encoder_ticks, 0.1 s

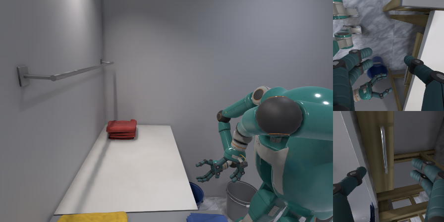R joints 29 56 -103 102 -72 -81 -43, 324 -263 705, 97 15 -19, -19 0 -98, 79, tips 0 -49 145, 12 48 147, -12 48 147. L joints 105 33 -100 127 -109 65 119, 302 2 872, 17 -6 -98, 98 -4 17, 55, tips 0 37 146, 12 -36 147, -12 -36 147. Torso joints 478. Base. Camera 668 642 1356, -13 -95 -29, -99 12 6
2380,2686,881,3208,1228,1124,1556,79,0,-49,145,12,48,147,-12,48,147,3245,2423,906,3495,804,2792,3397,55,0,37,146,12,-36,147,-12,-36,147,478,0,0,2048

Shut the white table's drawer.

2362,2714,868,3260,1222,1125,1539,80,0,-49,145,12,48,147,-12,48,147,3245,2422,906,3495,804,2792,3397,55,0,37,146,12,-37,147,-12,-36,147,478,0,0,2048
